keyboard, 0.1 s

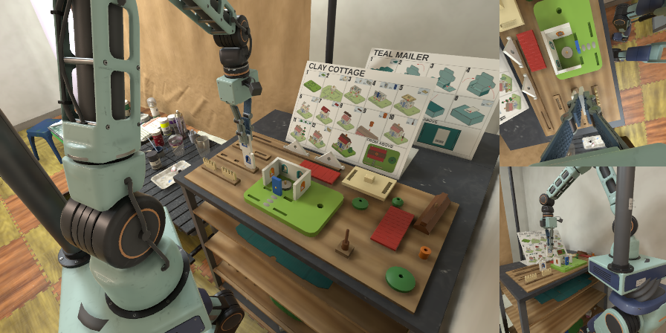R -59 417 692, 0 100 1, -66 1 -75, 8. Base. Camera 598, -7 61 79, 99 11 0

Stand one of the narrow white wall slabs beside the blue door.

> d12 f1 s18 x8
